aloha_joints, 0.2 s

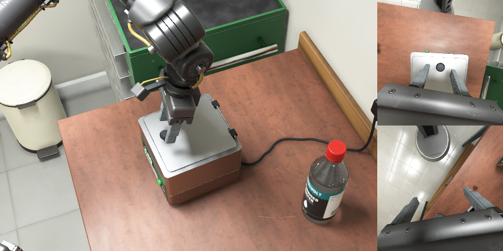R joints 152 -5 -119 106 -36 50 -150, 386 31 355, 0 0 -100, 0 100 0, 110. L joints -33 121 17 105 -69 34 160, 383 512 180, -20 -16 -97, -63 78 0, 50. Torso joints 801. Camera 748 -46 1064, -29 52 -80, 90 43 -5
[-0.584, 2.115, 0.300, 1.827, -1.210, 0.592, 2.785, 0.46, 2.652, -0.090, -2.070, 1.842, -0.626, 0.875, -2.620, 1.00, 0.801]

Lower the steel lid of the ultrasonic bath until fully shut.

[-0.499, 2.219, 0.236, 1.744, -1.239, 0.731, 2.712, 0.46, 2.651, -0.088, -2.071, 1.845, -0.626, 0.873, -2.620, 1.00, 0.802]
